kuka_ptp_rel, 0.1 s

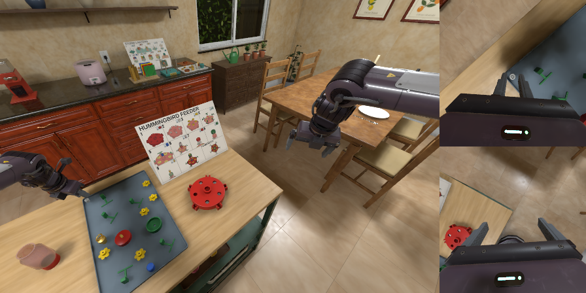R joints 133 53 -132 100 -72 8 155, 548 -339 284, 27 -11 -96, -38 -92 0, 110. L joints 86 56 -119 48 -48 22 -99, 575 556 54, 25 -5 -97, -19 -98 0, 24. Torso joints 783. Base. Camera 140 -5 682, 75 -5 -66, -7 -100 0

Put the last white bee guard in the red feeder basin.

R: PTP_REL {A1 0.04, A2 0.05, A3 0.00, A4 0.07, A5 -0.03, A6 -0.02, A7 0.02}
L: PTP_REL {A1 -1.28, A2 -0.69, A3 0.09, A4 -1.18, A5 0.96, A6 0.50, A7 0.19}
L: GRIP(12.3)
